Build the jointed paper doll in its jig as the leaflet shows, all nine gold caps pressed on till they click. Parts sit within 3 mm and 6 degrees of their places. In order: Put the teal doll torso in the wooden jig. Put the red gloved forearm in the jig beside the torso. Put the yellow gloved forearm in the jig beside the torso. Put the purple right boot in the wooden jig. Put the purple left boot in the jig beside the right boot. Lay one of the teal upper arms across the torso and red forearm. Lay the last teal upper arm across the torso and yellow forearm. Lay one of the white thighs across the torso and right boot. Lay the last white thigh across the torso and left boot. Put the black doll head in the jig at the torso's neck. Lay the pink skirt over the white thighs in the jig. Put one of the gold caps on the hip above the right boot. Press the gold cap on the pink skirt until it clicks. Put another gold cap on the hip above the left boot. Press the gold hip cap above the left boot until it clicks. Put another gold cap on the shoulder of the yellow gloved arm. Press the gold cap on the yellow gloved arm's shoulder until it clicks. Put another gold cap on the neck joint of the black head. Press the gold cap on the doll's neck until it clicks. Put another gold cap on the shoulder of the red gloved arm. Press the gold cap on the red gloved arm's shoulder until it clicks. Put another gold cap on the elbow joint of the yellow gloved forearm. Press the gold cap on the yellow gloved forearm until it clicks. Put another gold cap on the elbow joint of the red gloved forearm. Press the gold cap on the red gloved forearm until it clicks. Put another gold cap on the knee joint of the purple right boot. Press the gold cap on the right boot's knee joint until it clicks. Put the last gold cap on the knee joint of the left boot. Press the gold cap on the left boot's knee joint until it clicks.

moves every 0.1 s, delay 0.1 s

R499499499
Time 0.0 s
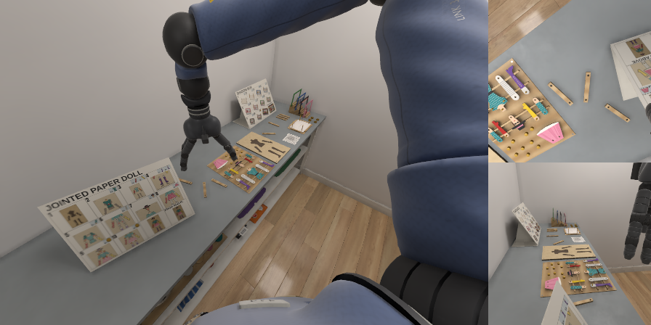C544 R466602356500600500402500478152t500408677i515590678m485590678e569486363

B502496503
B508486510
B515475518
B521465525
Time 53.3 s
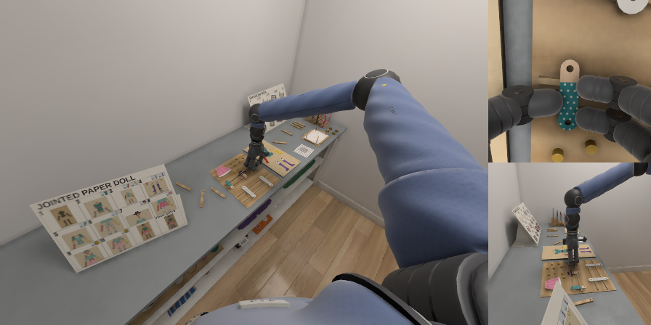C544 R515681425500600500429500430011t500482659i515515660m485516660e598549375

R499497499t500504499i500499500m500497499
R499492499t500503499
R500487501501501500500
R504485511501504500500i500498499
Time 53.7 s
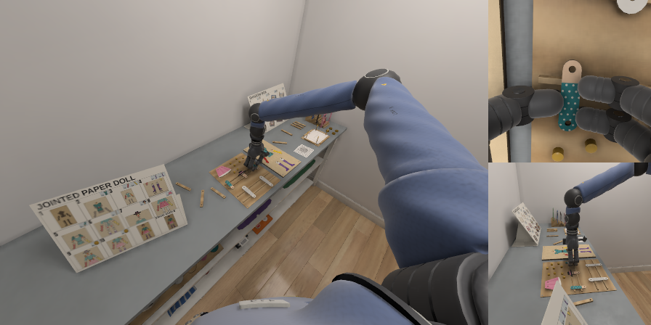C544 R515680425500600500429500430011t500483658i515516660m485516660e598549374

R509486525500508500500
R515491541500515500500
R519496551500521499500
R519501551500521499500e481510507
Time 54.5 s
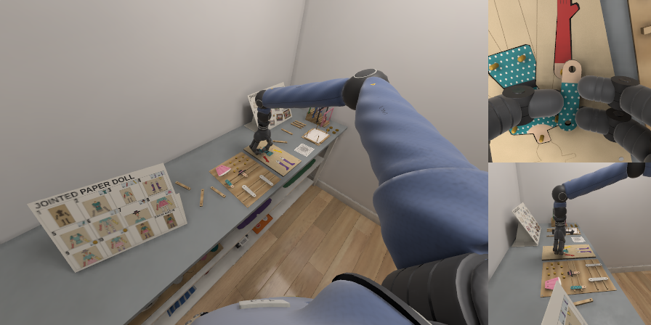C544 R526676455500600499407500463011t500483658i515516660m485516660e590550377

R500501500
hold
R500498499501501500500
hold
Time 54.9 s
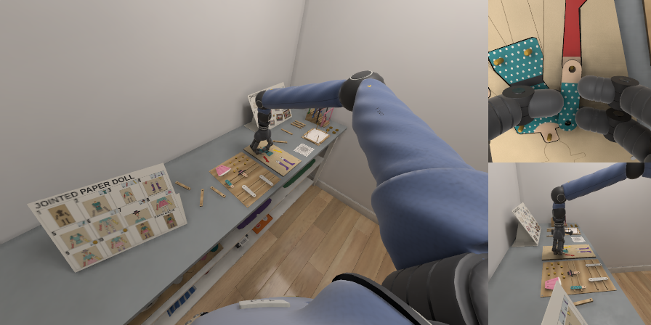C544 R527677457500600500407500463011t500483658i515516660m485516660e590551377

R499499498
hold
R500499499500501500500
R500499499500503500500
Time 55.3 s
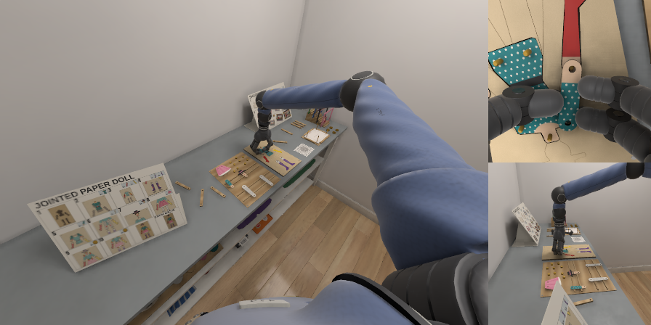C544 R527677456500600500407500464011t500483658i515516660m485516660e590551377

R500500499
R500502499
R499503499
R499503498
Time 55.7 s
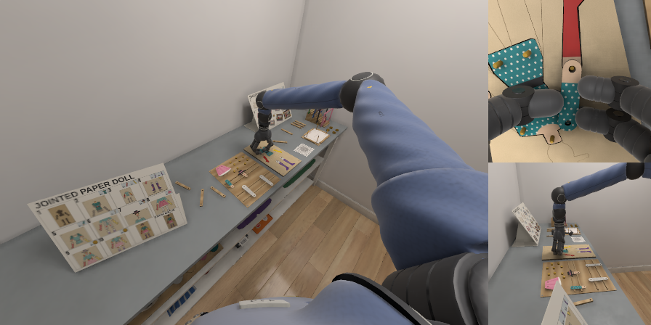C544 R527678457500600500406500466011t500483658i515516660m485516660e590552377

R499502498
R500500499
hold
hold
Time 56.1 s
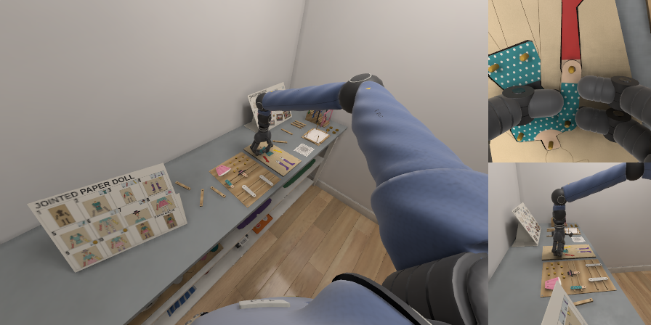C544 R527679457500600500406500466011t500483659i515516660m485516660e590553377

hold
Rt500501499i500499499m500499499
Rt500499500i500501500m500501500
Rt500498500i500502500m500502500
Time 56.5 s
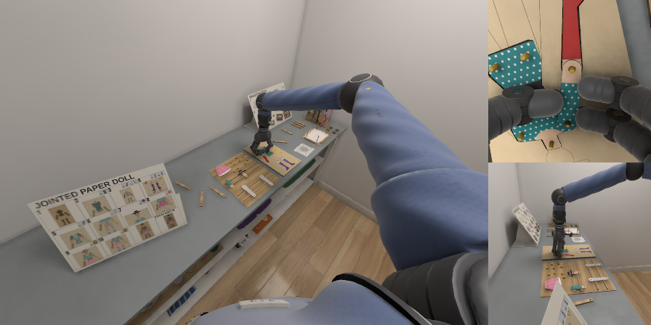C544 R527679457500600500406500466011t500483659i515516660m485516660e590553377

Rt500497500i500503500m500503500
Rt500496500i500504500m500503500
hold
hold
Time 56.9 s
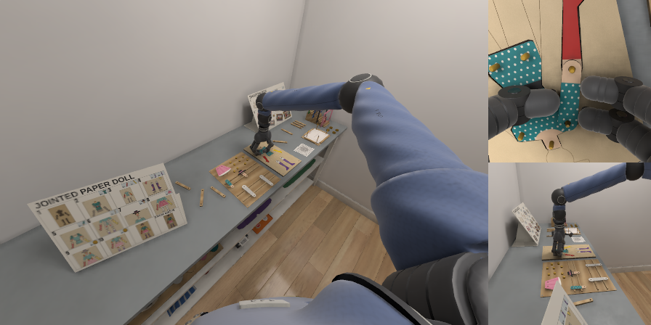C544 R527679457500600500406500466017t500479659i515519660m485519660e590553377

hold
hold
R499492499t500499500i500501500m500502500
R498485497
R492483489500499500500i500501500
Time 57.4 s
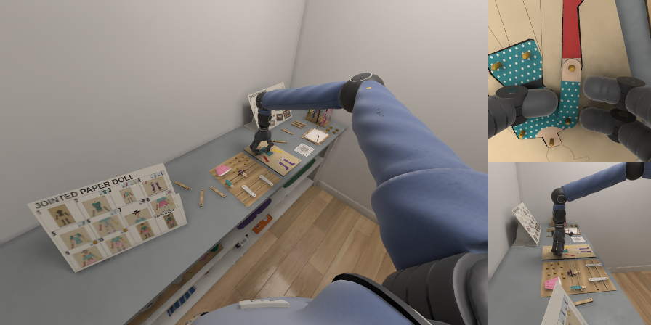C544 R527678457500600500406500466020t500478658i515521660m485521660e590552377

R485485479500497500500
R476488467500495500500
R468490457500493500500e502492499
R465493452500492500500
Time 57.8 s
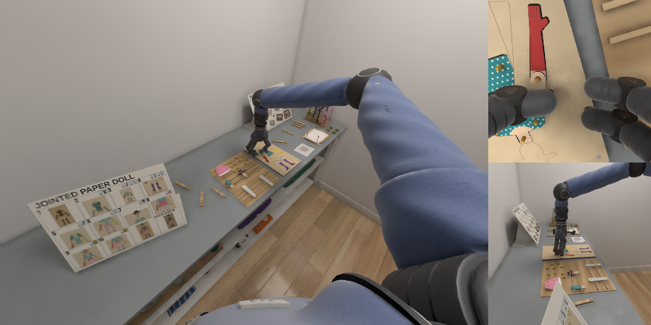C544 R519672446500600501408500461022t500477659i515521660m485522660e593549376

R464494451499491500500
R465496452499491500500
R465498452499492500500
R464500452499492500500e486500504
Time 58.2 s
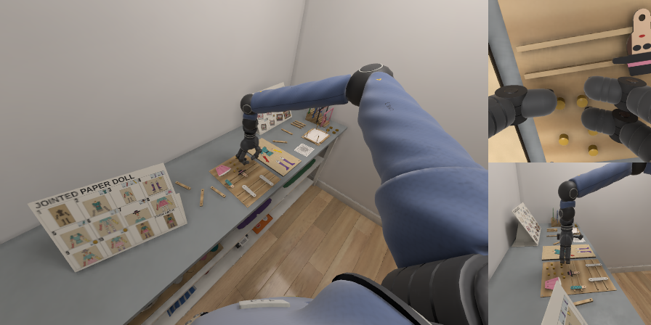C544 R504670426500600501414501450022t500477659i515521660m485522660e592546376

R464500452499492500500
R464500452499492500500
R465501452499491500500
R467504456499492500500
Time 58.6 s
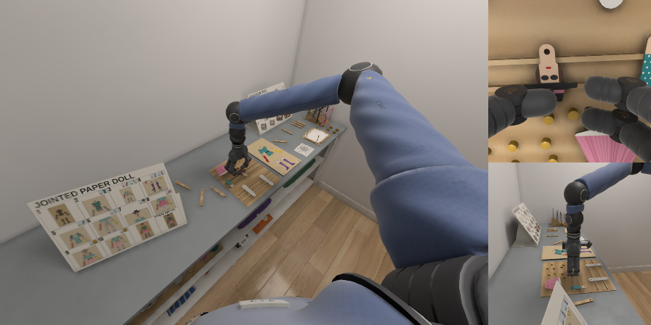C544 R488671405500600501420501439022t500477659i515521660m485522660e586545378

R472506462499494500500e479506505
R480507472499496500500e486505504
R488506483e491507502
R495504492e499505501
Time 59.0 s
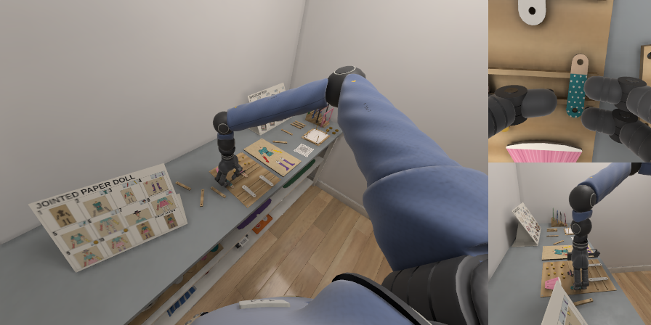C544 R478675391501600501426501433022t500477659i515521660m485522660e576549381

hold
R499497500
hold
hold
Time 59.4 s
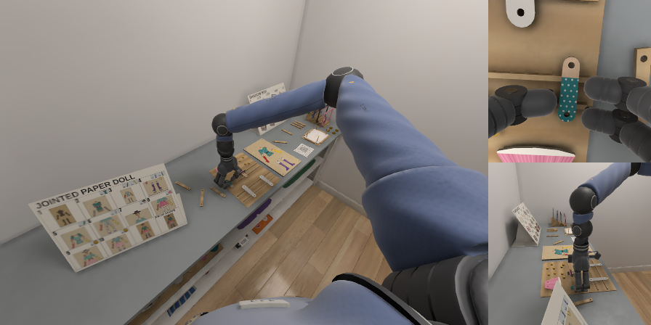C544 R477676390500600500426501433022t500477659i515521660m485522660e575549381

R499500499500499500500
R499502499
R500503499
R500502499
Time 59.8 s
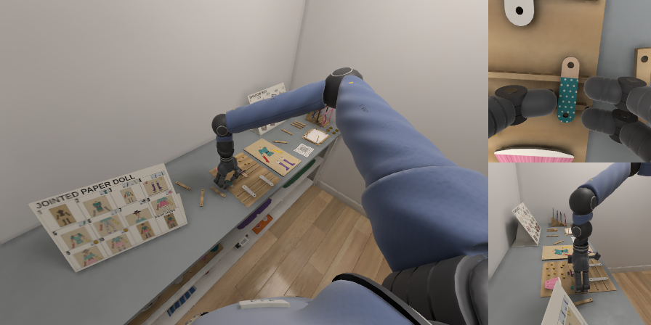C544 R477676391500600500426500432022t500477659i515521660m485522660e575550381

R499502499
R499502499
R499503499
R500503499
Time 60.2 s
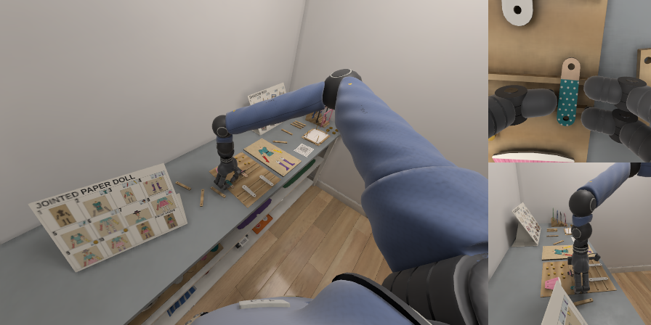C544 R477678391500600500426500433022t500477659i515521660m485522660e575551381

R500503499
R500502499
R499501499
R499499499
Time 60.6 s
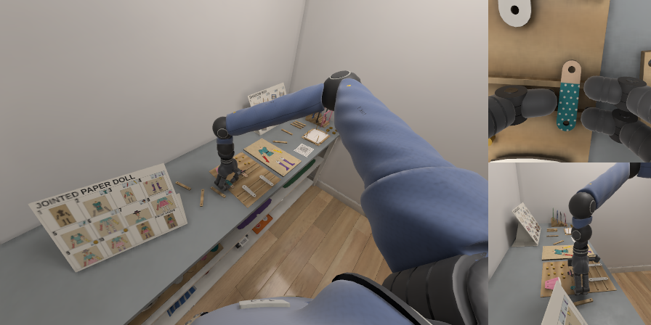C544 R477680391500600500426500433021t500477659i515521660m485521660e575552381

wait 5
Rt500501500i500499500
Rt500505500i500495500m500495500
hold
Rt500504500i500495500m500495500
Rt500503500i500495500m500495500
Rt500503500i500495500m500495500
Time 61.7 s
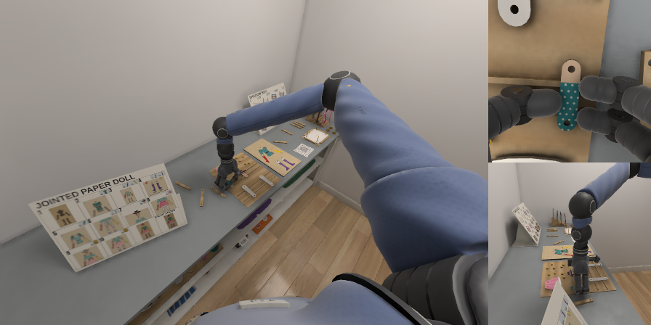C544 R477680391500600500426500433012t500482658i515517660m485517660e575552381

Rt500499500i500500499m500499500
Rt500501498i500499499m500499499
Rt500502497
R499495499t500504498i500497499m500498499
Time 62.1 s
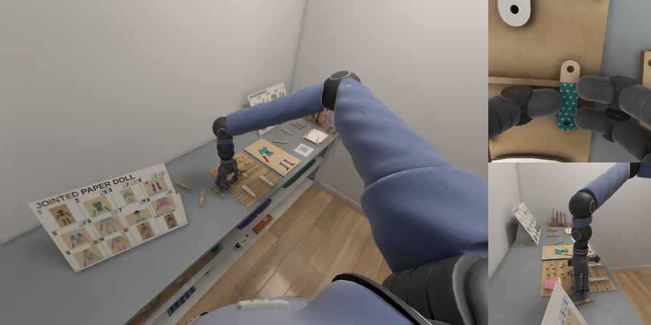C544 R477680391500600500426500433011t500482658i515515660m485515660e575552381

R500489499
R505487505t500503499
R512489515500498500500
R522491528500496500500
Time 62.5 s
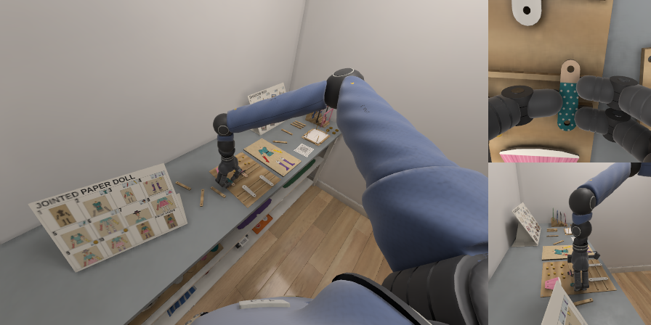C544 R479676393500600500427501432011t500482659i515515660m485516660e576550381

R531493540500494500500
R537494546500493500500e525492494
R537496546500492500500e520493495
R537496546500492500500e518495495
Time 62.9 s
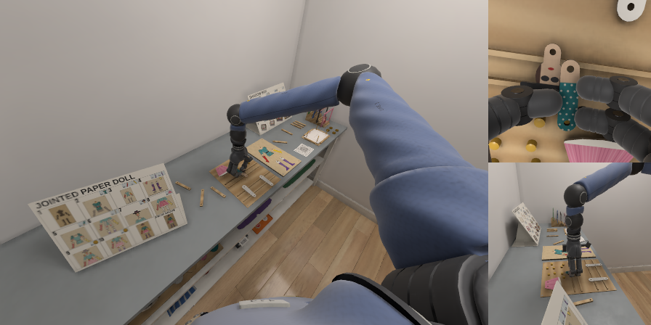C544 R493674410500600500433500426011t500482659i515515660m485516660e585547378

R537498546501492500500e513498496
R537498547501492500500e509498497
R537497547501492499500
R537499546501492499500
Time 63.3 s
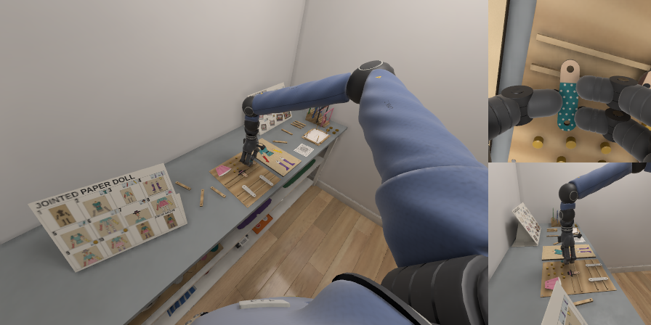C544 R509673431499600499443499418011t500482659i515515660m485516660e592544376

R537500546501492500500
R537501546501492500500
R538502546501492499500
R535503544501493499500e485507505
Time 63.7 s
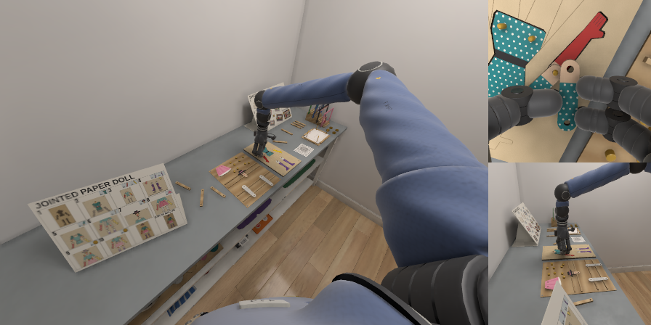C544 R528674454499600499455499411011t500482659i515515660m485516660e591545376

R531503540502493500500e483506505
R523504530502495499500e484509505
R515505519
R507503509501499499500
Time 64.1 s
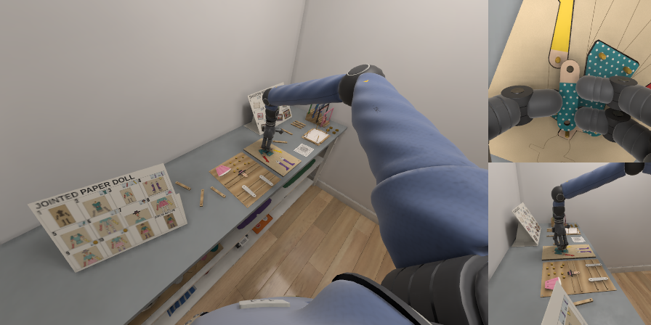C544 R539677467500600499462499408011t500482659i515515660m485516660e587547378

R502502502
R499499499501500500500
hold
hold
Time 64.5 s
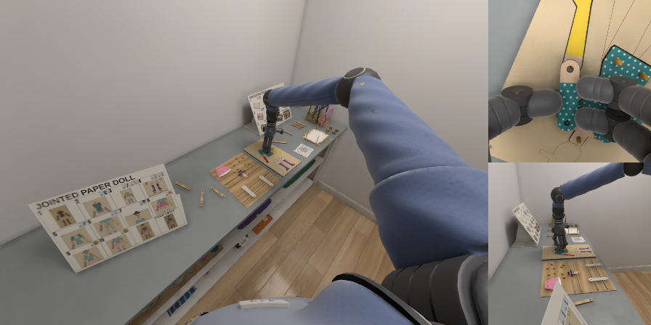C544 R540678469500600500462500407011t500482659i515515660m485516660e586549378

R499499498501501500500
R499499498500503500500
R499499497
R498500498
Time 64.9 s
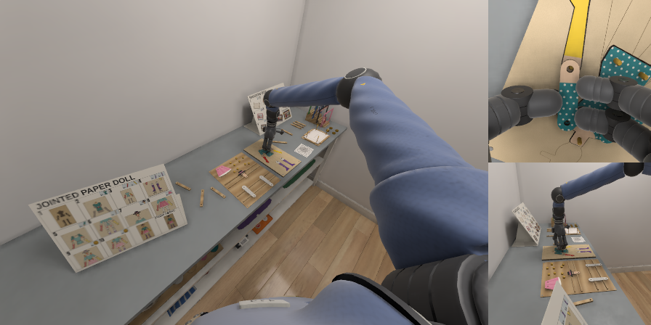C544 R540678468500600500460500408011t500482659i515515660m485516660e586549378

R499502498
R499503499
R500502499
R500500499
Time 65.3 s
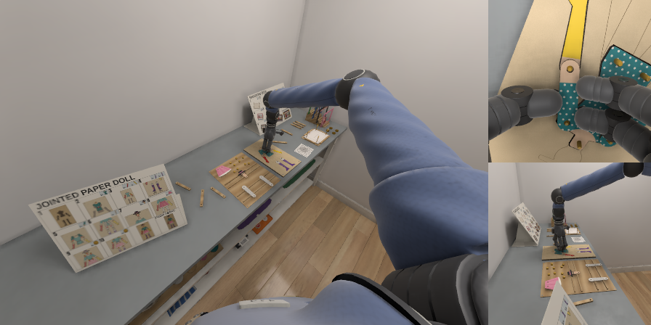C544 R540680468500600500460500408011t500482659i515515660m485516660e586550378

R500499498
R499499498
hold
R499498499
hold
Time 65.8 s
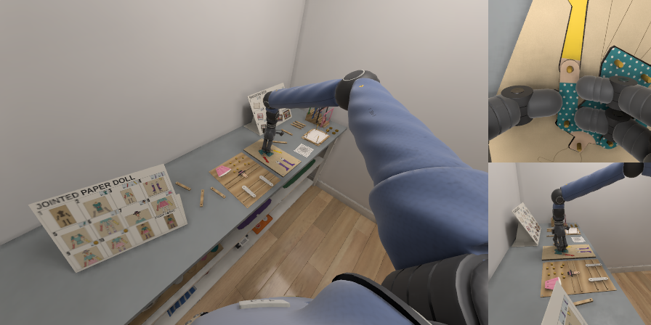C544 R540681468500600500460500408011t500482659i515515660m485516660e586551378

Rt500501499i500499499m500499499
Rt500499500i500501500m500501500
Rt500498500i500502500m500502500
Rt500497500i500503500m500503500
Rt500497500i500505500m500504500
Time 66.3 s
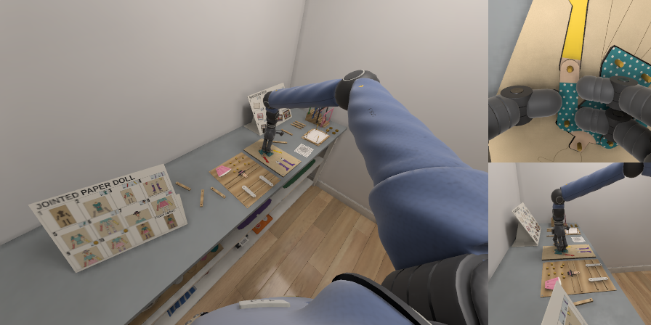C544 R540681468500600500460500408012t500481659i515515660m485516660e586550378

hold
hold
hold
hold
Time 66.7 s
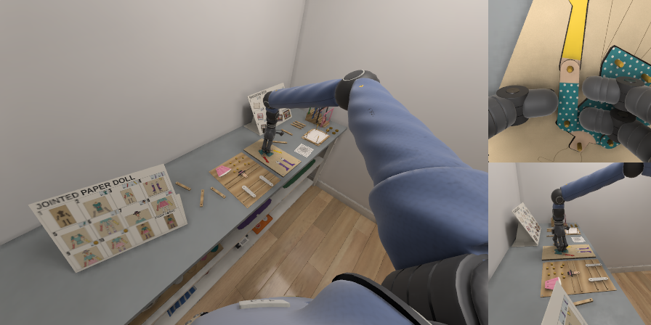C544 R540681468500600500460500408019t500478659i515520660m485520660e586550378

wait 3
R500498498
hold
hold
R499497499
R499491499t500497500i500503500m500503500
R499485497500501500500
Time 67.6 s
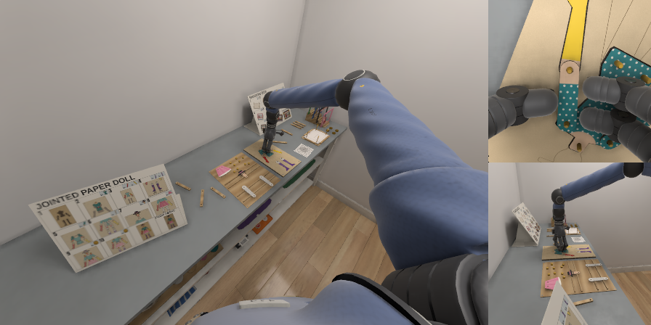C544 R540680468500600500460500408019t500478659i515520660m485520660e586550378

R498483486500502500500
R497485472500503500500
R496487455500506500500e532489489
R494489443500508500500
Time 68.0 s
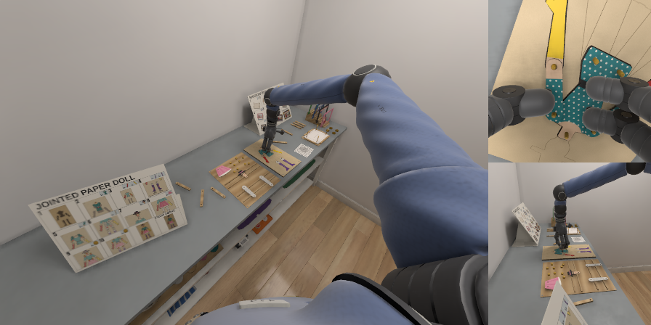C544 R539674460500600500456500410025t500476659i515523660m485523660e597544374

R493493437500509500500
R492495436499509500500
R492499436498509500500e527501488
R492500436498509500500e523501489
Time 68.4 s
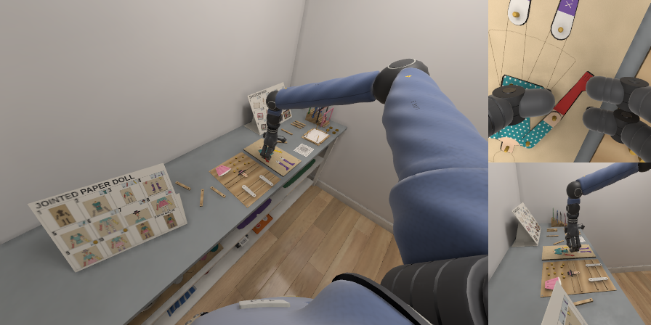C544 R536671434500600502444501417025t500476659i515523660m485523660e613541368

R492501436499510500500e523505489
R493502437499510500500e520507490
R494504441498509500500e516507492
R494506449498507500500e510508495
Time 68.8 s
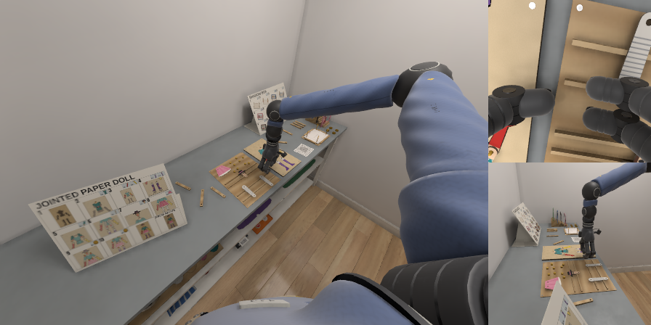C544 R533672410500600502434502425025t500476659i515523660m485523660e620542364

R495507464499504500500
R496508477499502501500
R498505489
R499500496499500500500
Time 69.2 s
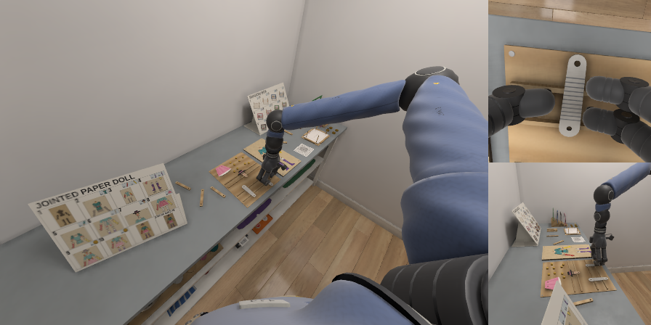C544 R531675394500600501429501430025t500476659i515523660m485523660e624545363

R499498499
hold
hold
hold
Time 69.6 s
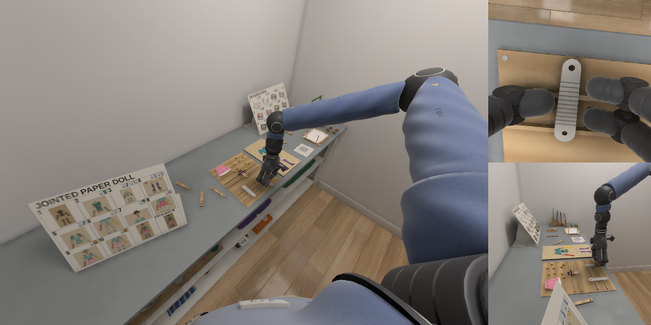C544 R531675393500600500429500430025t500476659i515523660m485523660e623545362

R500500499
R499501499
R499503499
R499504499
R500504499
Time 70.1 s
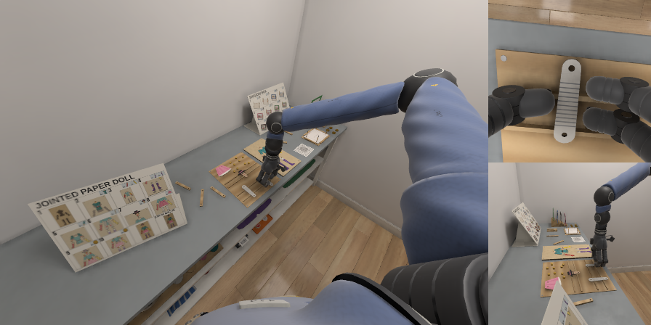C544 R531676393500600500429500430025t500476659i515523660m485523660e623546363

R500503499
R499503498
R499503498
R499502499
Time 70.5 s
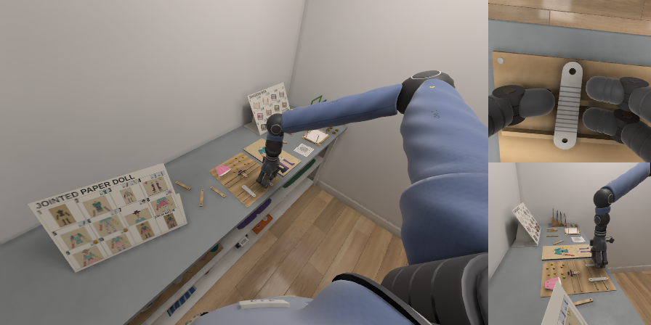C544 R531679393500600500429500430025t500476659i515523660m485523660e623547363

R499501499
R499500499
R499498499
hold
R500499499
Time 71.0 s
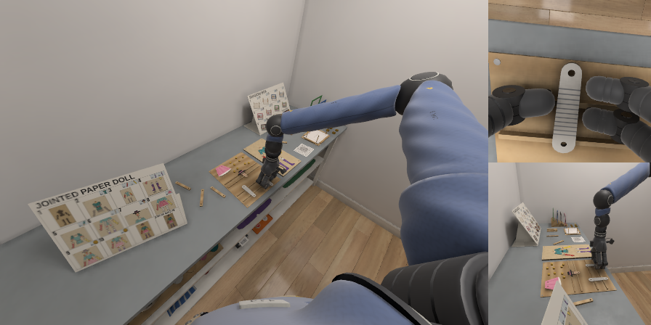C544 R531680393500600500429500430025t500476659i515523660m485523660e623548363

R500499499
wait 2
Rt500503500i500498500m500499500
Rt500506500i500495500m500495500
Rt500506500
Ri500495500m500495500
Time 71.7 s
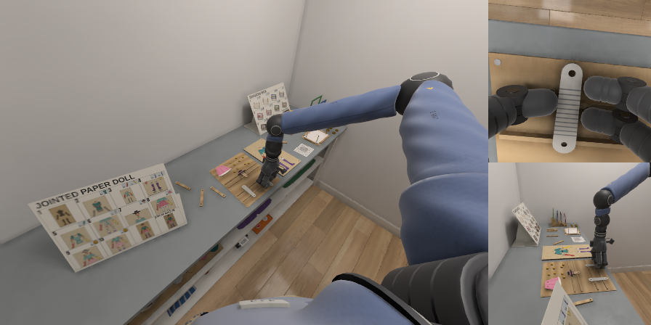C544 R531680393500600500429500430018t500479659i515520660m485520660e623548363

Rt500503500i500495500m500495500
Ri500495500m500495500
Rt500499500i500500499m500499500
Rt500501498i500499499m500499499
Rm500499498
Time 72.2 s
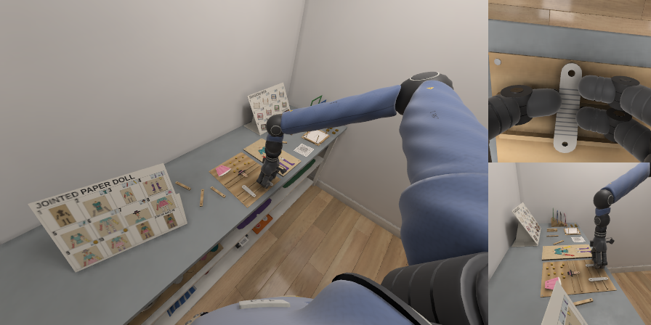C544 R531679393500600500429500430013t500481659i515516661m485517661e623548363

R499495499t500503498i500497499m500498499
R499489499
R503486507
R508487519500499500500m500497499
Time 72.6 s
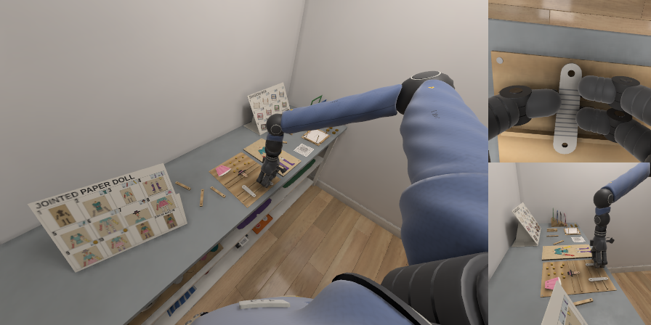C544 R531678393500600500429500430013t500481658i515516660m485517660e623547363

R514490534499498500500
R519492546500497500500e499495500
R521495553500496500500e494496503
R521496554501496499500e491498505
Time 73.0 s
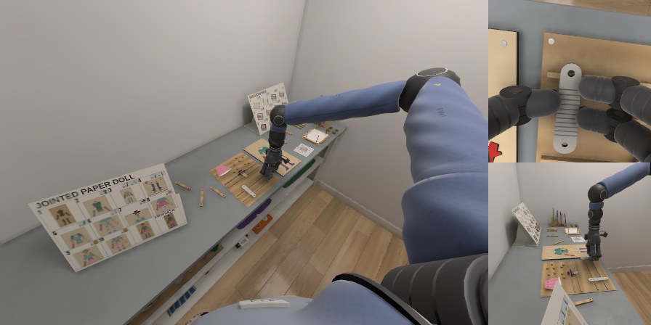C544 R538674410500600499432499427013t500481659i515516660m485517660e623544362

R521498553501497499500e490501506
R522499553501496500500e486502508
R521502550501496500500
R519504545501497499500
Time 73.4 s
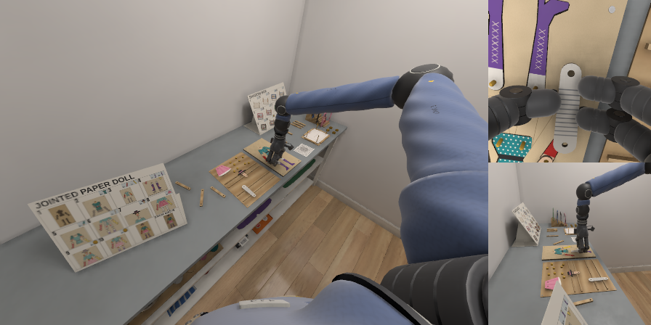C544 R548673434499600499436499423013t500481659i515516660m485517660e618544365

R514505534
R508505521502499499500
R503503509
R501500502
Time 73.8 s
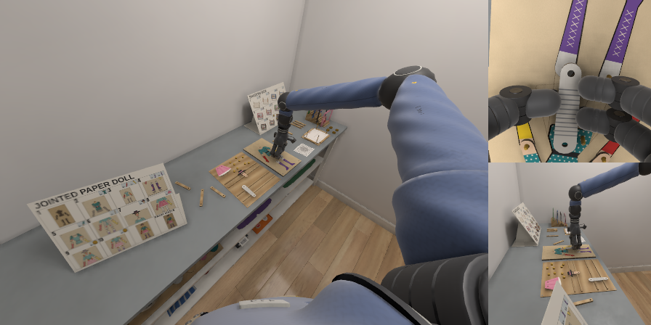C544 R554676446500600499438499422013t500481659i515516660m485517660e613546367

hold
hold
hold
hold
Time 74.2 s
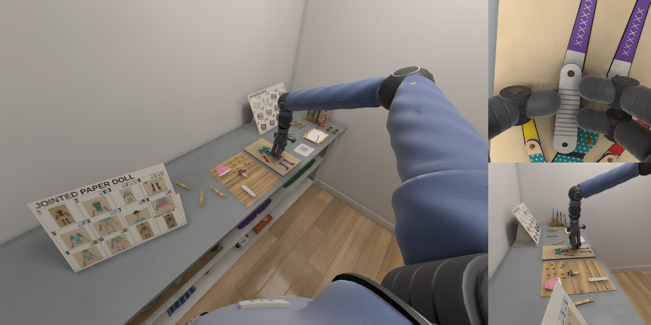C544 R554676447500600500438500421013t500481659i515516660m485517660e613546368

R499499498
R499499498500501500500
R499500498500502500500
R500500498
R500501498
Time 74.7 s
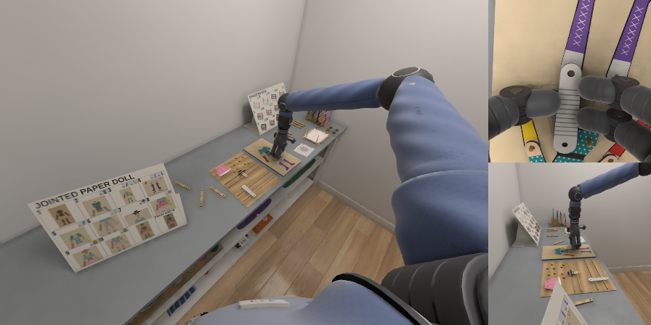C544 R554677447500600500437500423013t500481659i515516660m485517660e614546368

R499502499
R499503499
R499502499
R499502499
